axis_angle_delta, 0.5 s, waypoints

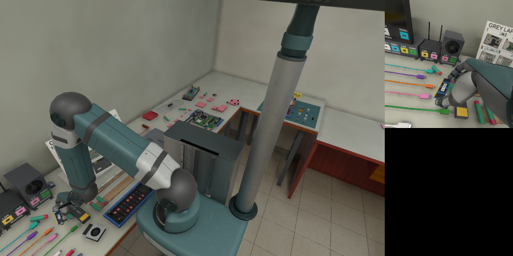R 180 -484 904, 42 -16 -89, -36 -93 0, 40, tips 15 9 125, 15 84 126, 6 44 63. Base. Camera 386 199 1737, -73 -36 -58, -48 88 5

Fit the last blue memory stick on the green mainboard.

position: 0.0 0.0 0.0; gripper: 2.5; thumb: 0.0 0.6 0.0; index: 0.0 -0.6 0.0; middle: 0.0 0.0 0.0
base: -2.0 0.0 -1.0
